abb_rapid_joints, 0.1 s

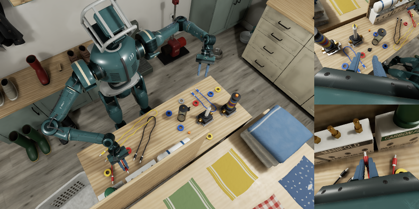R joints 65 61 -86 110 -145 56 66, 538 -281 78, 64 -1 -77, -1 -100 0, 13. L joints 113 107 -99 115 -66 73 -38, 366 415 265, 44 -47 -77, -72 -69 1, 35. Torso joints 484. Base. Camera 862 -261 1264, -42 27 -87, 57 82 -1
T_ROB_R: MoveAbsJ [64.6,61.0,-85.6,109.6,-145.0,55.9,66.3], vmax, fine, tool0;
T_ROB_R: g_MoveTo 12.8;
T_ROB_L: MoveAbsJ [113.3,107.3,-98.9,114.6,-65.9,73.4,-38.5], vmax, fine, tool0;
T_ROB_L: g_MoveTo 34.9;
Set_torso [483.6];
Set_base [0.0,0.0,0.0];

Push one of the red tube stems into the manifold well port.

T_ROB_R: MoveAbsJ [62.8,59.5,-85.7,107.2,-146.9,54.4,67.4], vmax, fine, tool0;
T_ROB_R: g_MoveTo 0.1;
